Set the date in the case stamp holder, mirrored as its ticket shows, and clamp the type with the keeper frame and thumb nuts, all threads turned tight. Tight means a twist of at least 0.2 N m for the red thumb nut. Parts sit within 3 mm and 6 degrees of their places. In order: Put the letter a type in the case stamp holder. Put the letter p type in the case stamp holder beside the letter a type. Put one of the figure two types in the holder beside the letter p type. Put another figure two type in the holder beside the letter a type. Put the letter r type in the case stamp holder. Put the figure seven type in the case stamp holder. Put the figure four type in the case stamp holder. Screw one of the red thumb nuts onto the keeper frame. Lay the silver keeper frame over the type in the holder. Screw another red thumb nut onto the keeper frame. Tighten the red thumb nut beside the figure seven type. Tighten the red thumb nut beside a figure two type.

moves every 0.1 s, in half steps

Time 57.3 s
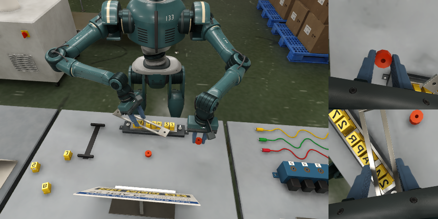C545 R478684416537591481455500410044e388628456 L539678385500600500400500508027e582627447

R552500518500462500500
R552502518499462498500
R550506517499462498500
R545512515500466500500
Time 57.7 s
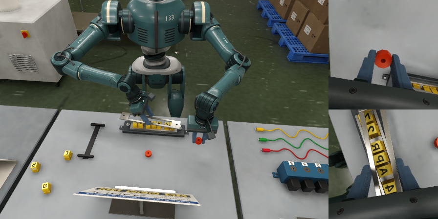C545 R489685420541591492482500402044e395629451 L539678385500600500400500508027e582627447

R532514509500474500500
R517514506500484500500
R508508503500492500500
hold
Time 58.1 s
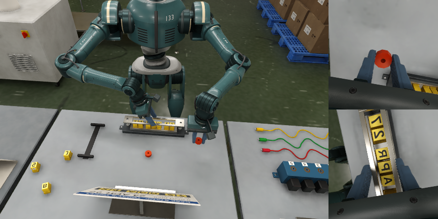C545 R493688421541591497492500400044e400630449 L539678385500600500400500508027e582627447

R500498500
hold
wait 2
R499502496501500497500
R496508495501502497500
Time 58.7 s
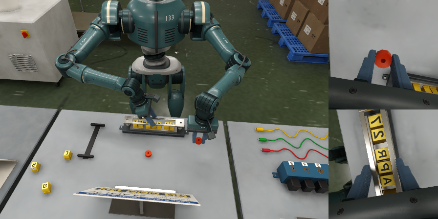C545 R492688420542591497493500400044e400631449 L539678385500600500400500508027e582627447

R497512497
R499514498
R500514500
R500516500
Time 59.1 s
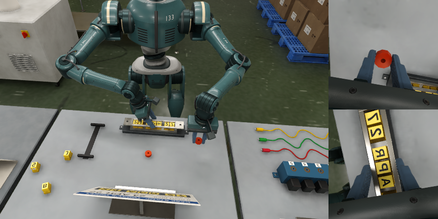C545 R492691420542591497492501400044e400632449 L539678385500600500400500508027e582627447

R500516500
R501514502
R501512502
R500510500
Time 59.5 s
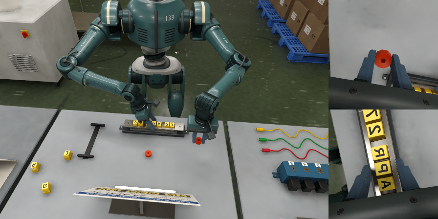C545 R492694420542591497492500400044e400634450 L539678385500600500400500508027e582627447

R500506500
R500502500
hold
hold
R500502500499500498513
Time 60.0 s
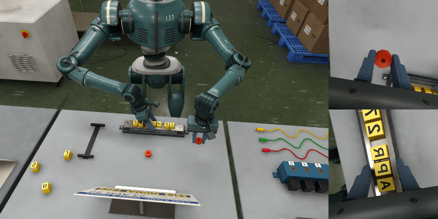C545 R492695420541591497492500400044e400634450 L539678385500600500400500508027e582627447

hold
hold
hold
R500492500 L506500500
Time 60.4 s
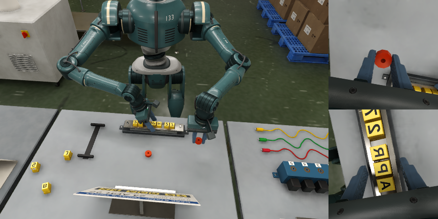C545 R492695420542591497492500400057e400634450 L539678385500600500400500508027e582627447

R500480500 L516500498
R499464498 L533500497
R499450496 L551500497
R497450477500496506488 L554500496
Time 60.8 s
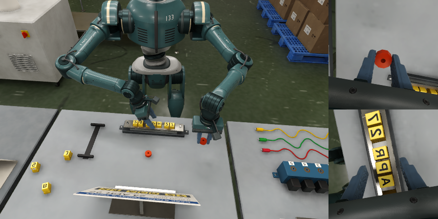C545 R492690420542591497492500400057e399631449 L544678385500600500400500508027e585626449

R492466447500488517500 L543500496
R488482421501480525500 L525500497
R486494411500478528500 L510500498
R486504411498478529500
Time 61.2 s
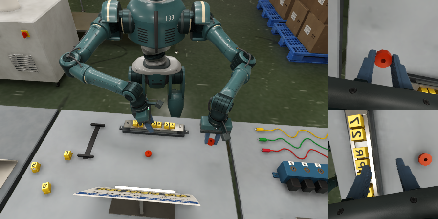C545 R490684406528596501503500400045e409625443 L552678384499600500400499508027e588626450

R486512411497478529500
R487524419496478527500
R488538427493480526500
R491544445494484522500
